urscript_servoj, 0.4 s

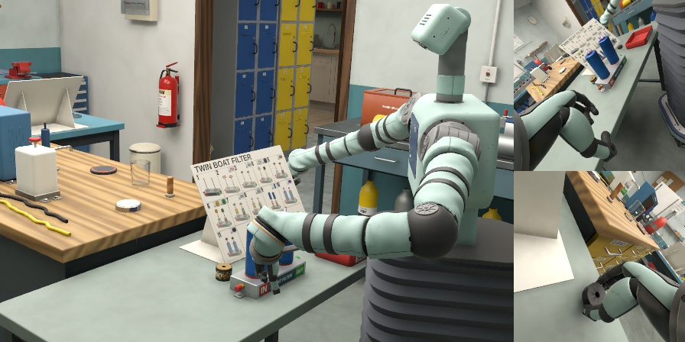R joints 30 62 -42 46 112 -36 -24, 496 -580 18, 0 0 -100, 100 0 0, 31, tips 13 16 104, 18 61 105, 3 60 105. L joints 15 77 -24 103 129 -70 -27, 378 339 148, -16 -10 -98, -50 87 -1, 21, tips 14 -16 90, 14 -63 92, 5 -36 62. Torso joints 324. Base. Camera 243 1534 722, 14 -96 -26, -99 -15 4
servoj([0.5317, 1.0861, -0.7313, 0.7950, 1.9610, -0.6260, -0.4234]) # right
rq_move(155) # right
set_thumb([0.013, 0.016, 0.104]) # right
set_index([0.018, 0.061, 0.105]) # right
set_middle([0.003, 0.060, 0.105]) # right
servoj([0.2633, 1.3401, -0.4187, 1.7896, 2.2474, -1.2214, -0.4745]) # left
rq_move(189) # left
set_thumb([0.014, -0.016, 0.090]) # left
set_index([0.014, -0.063, 0.092]) # left
set_middle([0.005, -0.036, 0.062]) # left
set_torso([0.324])
set_base([0.000, 0.000, 0.0000])

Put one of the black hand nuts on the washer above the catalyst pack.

servoj([0.4448, 1.3003, -0.7054, 1.0488, 2.1070, -0.7045, -0.4596]) # right
rq_move(203) # right
set_thumb([0.016, 0.048, 0.093]) # right
set_index([0.017, 0.040, 0.099]) # right
set_middle([0.004, 0.048, 0.101]) # right
servoj([0.2616, 1.3429, -0.4166, 1.7925, 2.2486, -1.2204, -0.4742]) # left
rq_move(188) # left
set_index([0.014, -0.063, 0.091]) # left
set_base([0.000, 0.000, 0.0002])
